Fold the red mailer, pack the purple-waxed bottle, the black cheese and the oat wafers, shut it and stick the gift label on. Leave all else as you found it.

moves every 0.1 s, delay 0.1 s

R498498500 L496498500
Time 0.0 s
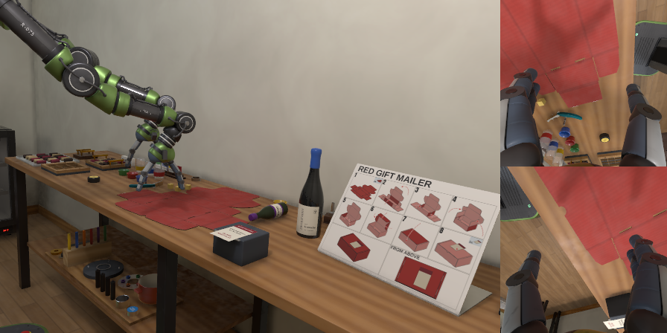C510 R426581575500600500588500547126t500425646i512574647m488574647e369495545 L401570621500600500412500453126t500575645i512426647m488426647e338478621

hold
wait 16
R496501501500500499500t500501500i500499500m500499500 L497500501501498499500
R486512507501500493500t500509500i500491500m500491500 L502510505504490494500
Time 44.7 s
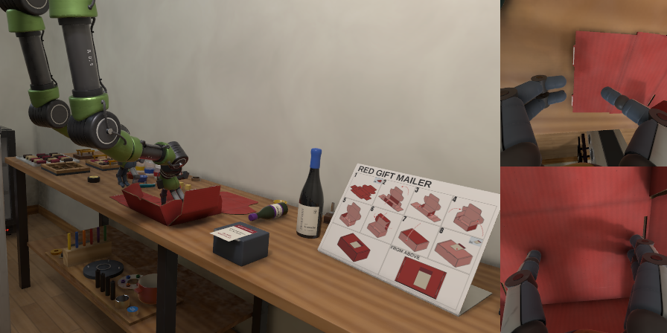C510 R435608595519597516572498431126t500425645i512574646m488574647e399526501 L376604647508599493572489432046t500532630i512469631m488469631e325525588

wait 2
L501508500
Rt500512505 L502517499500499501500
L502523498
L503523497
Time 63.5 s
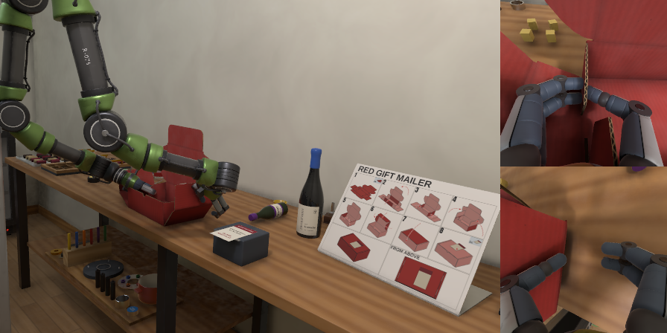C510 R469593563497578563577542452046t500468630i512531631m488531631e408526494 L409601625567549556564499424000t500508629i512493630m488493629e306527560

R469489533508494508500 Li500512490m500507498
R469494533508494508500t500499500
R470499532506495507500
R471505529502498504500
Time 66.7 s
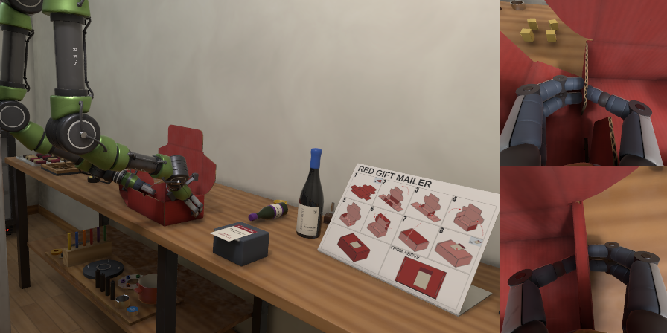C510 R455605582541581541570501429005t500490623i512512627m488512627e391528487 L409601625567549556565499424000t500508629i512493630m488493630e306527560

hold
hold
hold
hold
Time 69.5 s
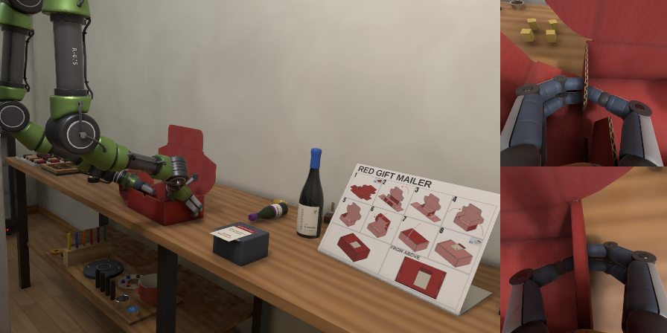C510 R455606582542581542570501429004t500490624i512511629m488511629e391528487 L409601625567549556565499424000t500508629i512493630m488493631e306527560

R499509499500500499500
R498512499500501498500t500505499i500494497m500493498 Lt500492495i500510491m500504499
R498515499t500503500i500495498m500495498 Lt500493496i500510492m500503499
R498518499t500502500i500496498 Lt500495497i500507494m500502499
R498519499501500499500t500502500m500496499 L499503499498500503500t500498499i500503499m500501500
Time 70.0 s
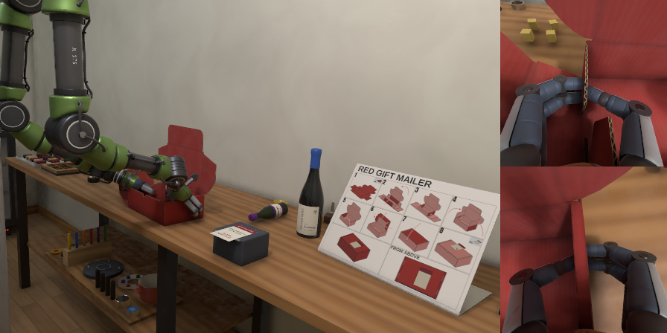C510 R455606582543580541570499428004t500490625i512511629m488511629e390528487 L409601625567548556565499424000t500508629i512493630m488493631e306527560

Rt500501500i500497499m500497499 L500502499494500508500t500501500i500499500m500499500
R499516499 L500502500491499512500t500502499i500498500m500498500
Rt500501500 L500500500488499515500t500503500i500497500m500497500
Ri500498500m500497500 L500488499486498517500t500504500i500496500m500496500
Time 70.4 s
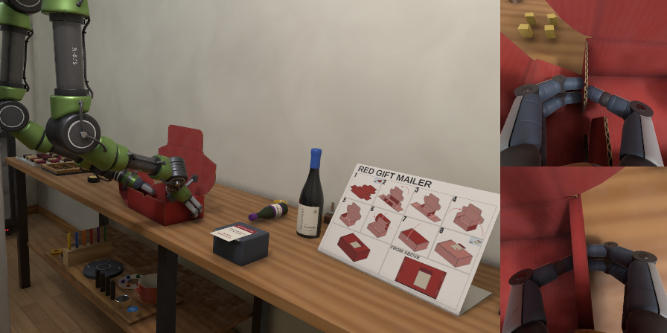C510 R455607582542582539569499428005t500489626i512511629m488511629e391528488 L409602625563557553564499424002t500510629i512491630m488491631e306527560

R499514500m500498500 L498474498484497519500t500511500i500488500m500488499
R499510500t500501500 L496463497483495520500t500519500i500481500m500481499
R499505500t500502500i500497499m500497499 L493458499483495520500t500517500i500482500m500482500
L485453505482496518500
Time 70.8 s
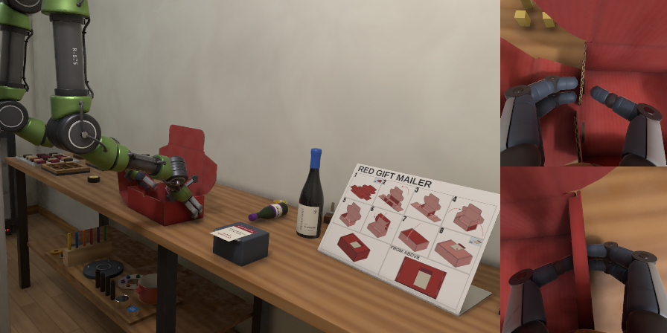C510 R455607582542582539569499428006t500488626i512511629m488511629e391528488 L408596624551574544566499425023t500521629i512480630m488481630e306527560

R499505500 L476449512481499515500i500495500
Rm500496499 L465448522482501510500
Ri500496499 L458451530483503505500
L452465540488505499500
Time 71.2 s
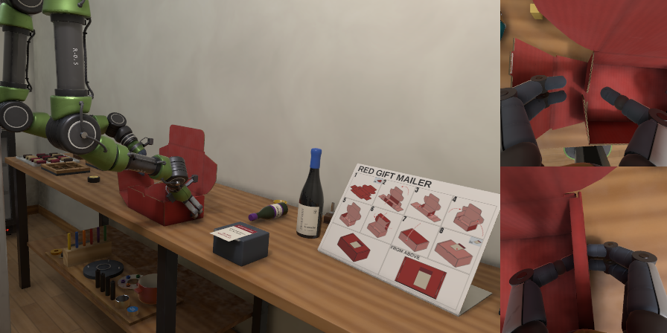C510 R455607582542582539569499428006t500488627i512511629m488511629e391528487 L402581626537588529568496427045t500532629i512469630m488469631e309527561

L449479548492505494500
L447492554495505490500
L450498554497505488500
L463500540
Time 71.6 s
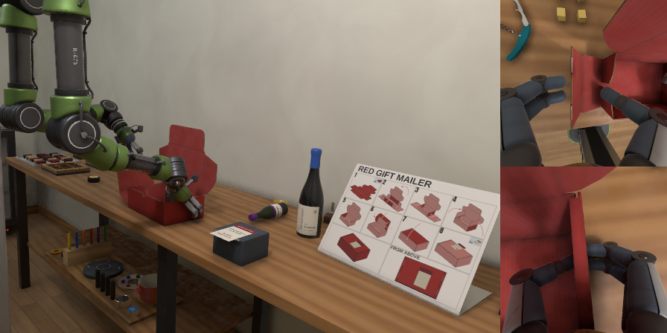C510 R455607582542581539569499428006t500488627i512511630m488511630e391528487 L386572639541590517564485425045t500532629i512469630m488469631e314528565

L479500523500502494500
hold
hold
L499500501
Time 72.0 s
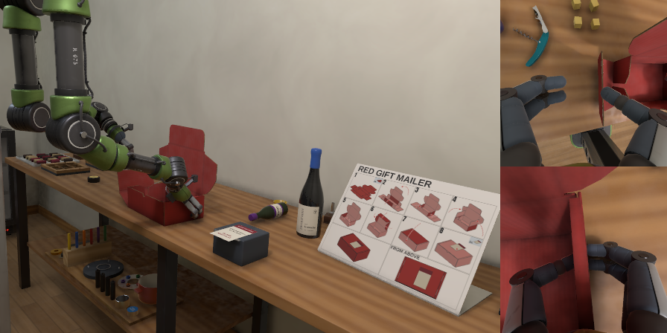C510 R455607582543581539569499428005t500488627i512511630m488511630e391528487 L377572649549586515560479423045t500532629i512469630m488469631e317528571

hold
L500504501
L503522504498502498500
L506543507495503496500
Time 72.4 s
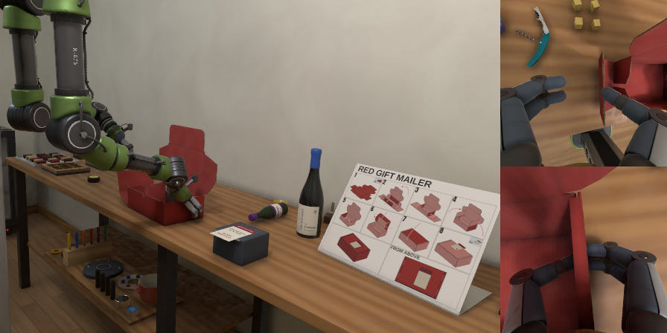C510 R455607582543581539569499428005t500488627i512511630m488511630e391528487 L377573649549586515560479423045t500532629i512469630m488469631e317528571

L508560511494505494500
L510565510493505493500
L516556501493505493500
L522541489494504494500
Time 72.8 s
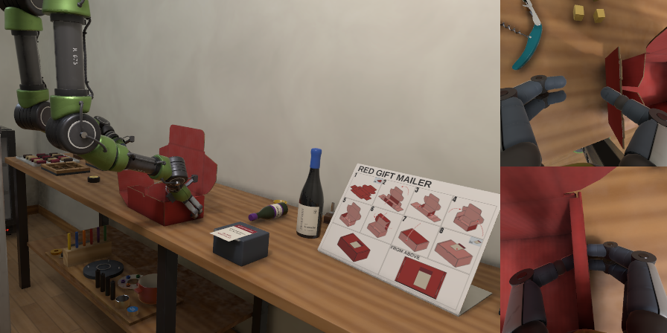C510 R455607582542581539569499428005t500488627i512511630m488511630e391528487 L379588651554584508555472422045t500532629i512469630m488469631e319527579

L527519477494504495500
L530500471495504495500
L530485470495504495500
L529479471495504495500
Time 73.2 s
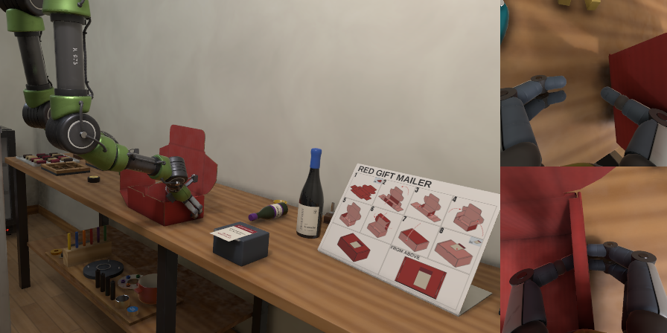C510 R455607582543581539569499428005t500488627i512511630m488511630e391528487 L388596646560580499549462421045t500532629i512469630m488469631e321526584

L528478471494505494500
L529481471493505493500
L530486469492506492500
L531491468491506492500
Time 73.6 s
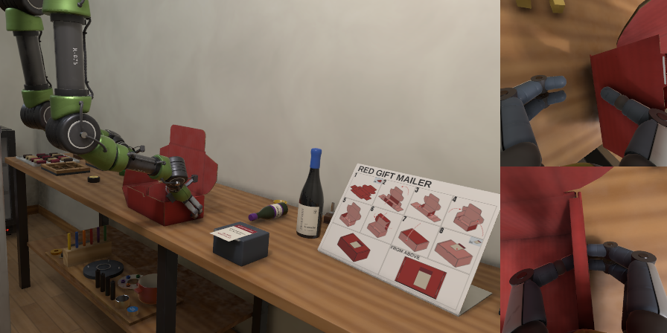C510 R455607582543581539569499428005t500488627i512511630m488511630e391528487 L396591638564576492543456422045t500532629i512469630m488469631e321527581

L531497468492505493500
L530501469494504495500
L526506472497501500500t500501501
L522510475501498505500
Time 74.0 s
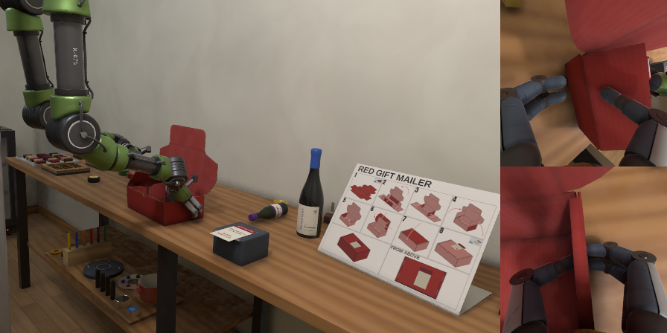C510 R455607582543581539569499428005t500488627i512511630m488511630e391528487 L406589628569570482535446423045t500531629i512469630m488469631e323527581

L516512481508493512500
L512512488515489517500t500502501
L508512494520486520500
L506512498523485521500t500501500
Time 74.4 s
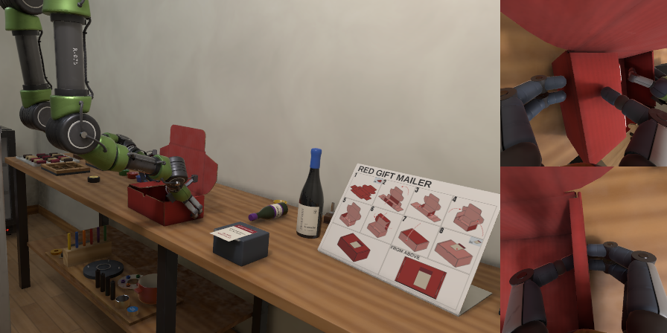C510 R455607582543581539569499428005t500488627i512511630m488511630e391528487 L412593622560580492547457422046t500533630i512469630m488469631e320527574

L505515500524484521500
L505516502523485520500t500501500i500504500m500504500
L504515502518488514500i500505500m500505500
L503512501512493507500i500501500m500505500
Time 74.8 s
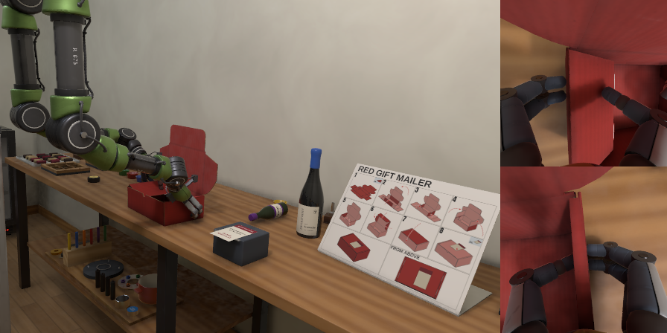C510 R455607582543581539569499428005t500488627i512511630m488511630e391528487 L413597622542589518564486424047t500534630i512470630m488470631e317528570

L502511501507497501500t500495499i500501500m500502499
L500511501504499498500t500488496i500506498m500506498
L499511502t500483493i500511496m500511496
L498510502502500497500t500485492i500513495m500512495
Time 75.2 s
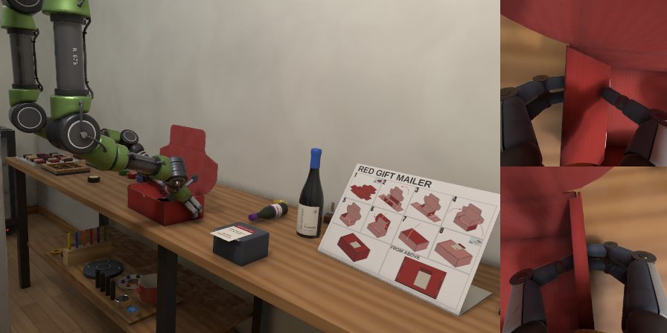C510 R455607582543581539569499428005t500488627i512511630m488511630e391528487 L413601623536588531569498428037t500528628i512473630m488473630e316528569

L497511502502500498500t500488495i500514496m500514496
L497512501502500498500t500493499i500513497m500513497
L498512500503500498500i500512498m500512498
L498513500502500498500t500495500i500511498m500511498
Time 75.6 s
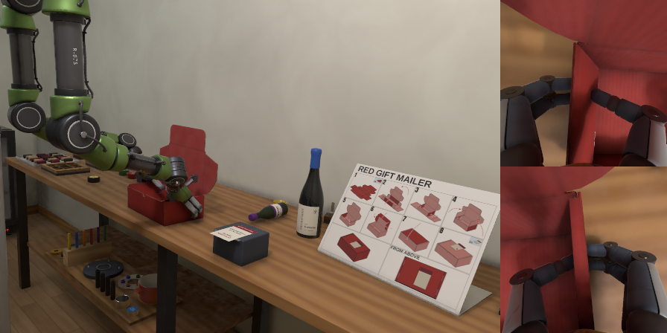C510 R454607582543581539569499428005t500488627i512511630m488511630e391528487 L412603625537587533569498428019t500517623i512480627m488480627e315528568

L498514500502500498500t500494500i500511498m500511498
L498514500502500498500t500492498
L497512500502500498500t500492498i500510498m500510498
L497510501502500498500i500510498m500510498
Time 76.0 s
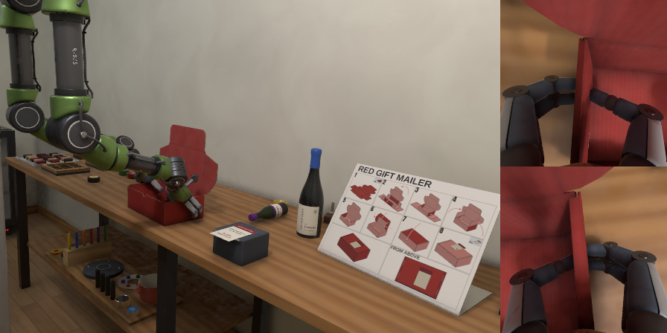C510 R454607582543581539569499428005t500488627i512511630m488511630e391528488 L412604625539585536569498428012t500513623i512484627m488484627e315528568

Lt500494498i500510497m500510497
Lt500494498i500510497m500510497
L499508499501501498500t500493498
L499509499502500497500
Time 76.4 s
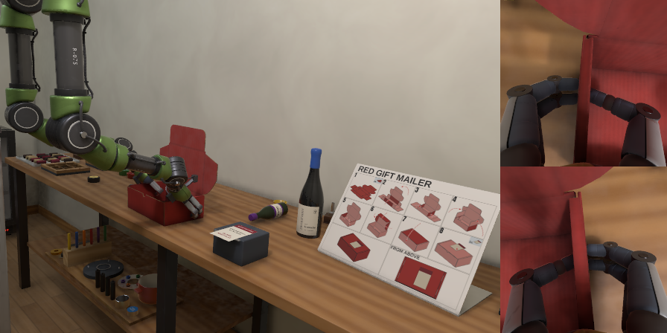C510 R455607582543581539569499428005t500488627i512511630m488511630e391528488 L411605626541583538570499428006t500511623i512487627m488487627e314528567

hold
hold
Lt500494498i500509497m500509497
hold
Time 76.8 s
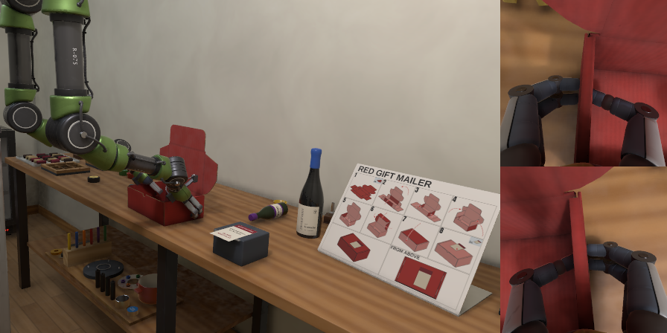C510 R455607582543581539569499428005t500488627i512511630m488511630e391528488 L411605626543581541570499428004t500510623i512488627m488488627e313528567

hold
hold
L499509498
L499510499
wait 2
L499508498
L499507498
hold
L499506499
hold
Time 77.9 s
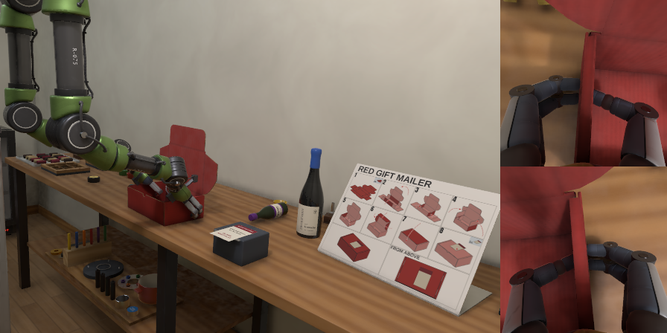C510 R455607582543581540569499428005t500488627i512511630m488511630e391528488 L411606626542581540570499428004t500510623i512489628m488489628e313528567

hold
Lt500492497i500509497m500510497
hold
L500507499
L500510499
L500512499
L500513499
L500512499
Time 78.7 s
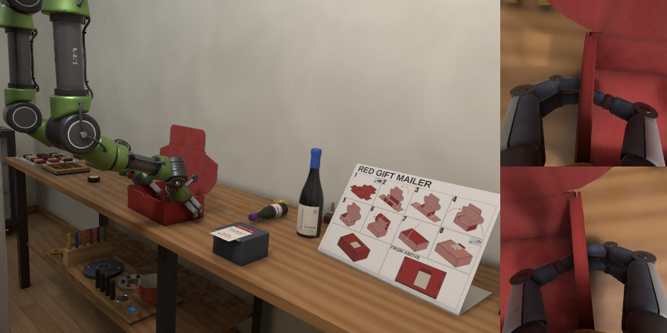C510 R455607582543581540569499428005t500488627i512511630m488511630e391528488 L411606626543581541570499428004t500510624i512489628m488489628e313528567

L500507499
Rt500503499 L499503499
hold
L500506499
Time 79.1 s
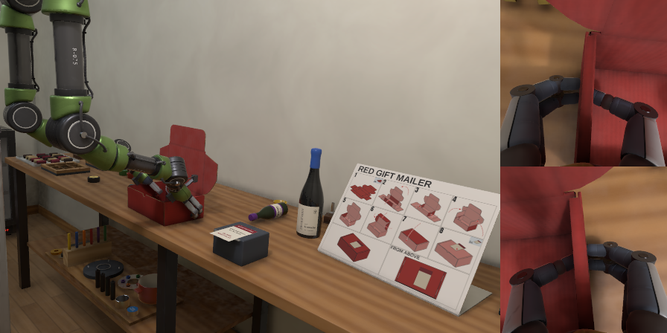C510 R455607582542581539569499428005t500489627i512511630m488511630e391528487 L411605626542581540570499428004t500510624i512489629m488489629e313528567

L500506499500501499500
hold
hold
hold
hold
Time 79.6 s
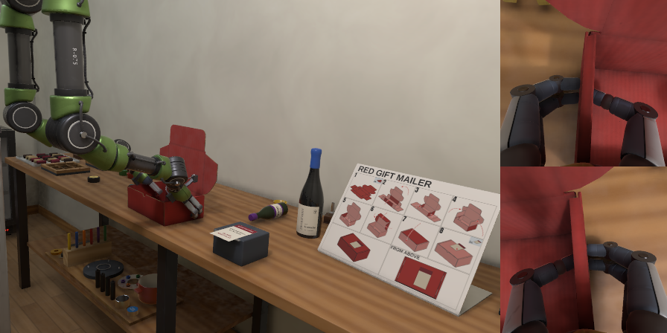C510 R455607582543581540569499428005t500489627i512511630m488511630e391528488 L411605626543581540570499428004t500510624i512489629m488489629e313528567

L500509499501500500500t500495498i500507496m500508496
L500512499502499500500t500497499i500506497m500506497
L500515499t500498500i500505498m500505498
L500517499t500499501i500504499m500504499
L500518499i500503499
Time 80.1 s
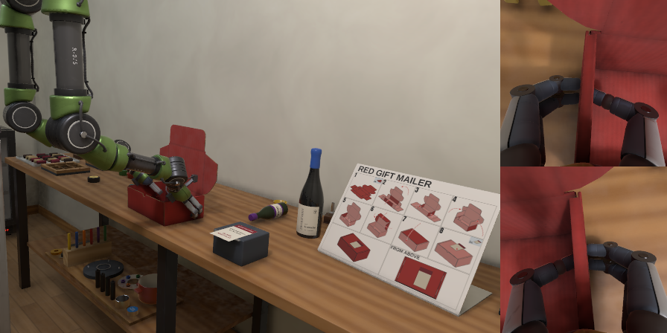C510 R454607582543581540569499428005t500489627i512511630m488511630e391528488 L411606626542581542570500429005t500511625i512489628m488489628e313527567

L500517499t500499501i500503500m500503500
L500516499
Lt500499500i500502500
hold
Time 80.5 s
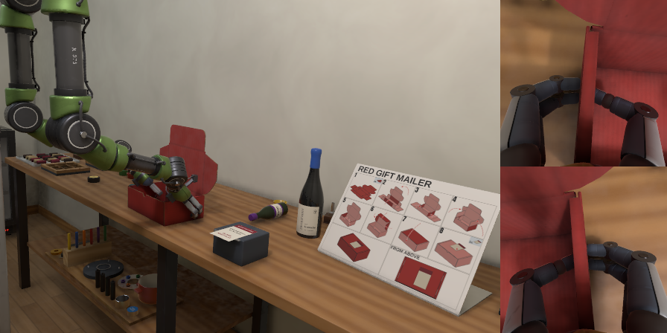C510 R455607582543581540569499428005t500488627i512511630m488511630e391528488 L411607626540582541571501429006t500512626i512489629m488489629e314528567

Lt500498499i500504499m500504499
hold
Lt500498500
Li500503499
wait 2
R501501502500500500500
